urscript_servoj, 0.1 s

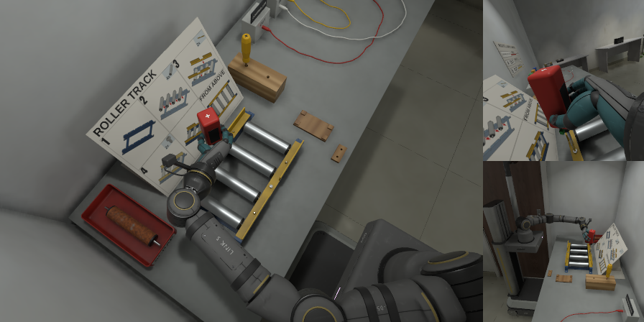R joints -51 95 -92 63 25 67 151, 634 -40 201, 69 -55 -46, -58 -81 9, 36, tips 12 16 104, 17 65 107, -2 65 109. Torso joints 556. Base. Camera 404 176 813, 19 -30 -94, -84 -54 0
servoj([-0.8988, 1.6613, -1.6008, 1.1073, 0.4398, 1.1647, 2.6392])
rq_move(140)
set_thumb([0.012, 0.016, 0.104])
set_index([0.017, 0.065, 0.107])
set_middle([-0.002, 0.065, 0.109])
set_torso([0.556])
set_base([0.000, 0.000, 0.0000])

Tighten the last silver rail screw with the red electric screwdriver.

servoj([-0.8975, 1.6775, -1.5920, 1.1022, 0.4435, 1.1623, 2.6568])
rq_move(187)
set_thumb([0.015, 0.041, 0.097])
set_index([0.017, 0.050, 0.104])
set_middle([0.000, 0.054, 0.107])
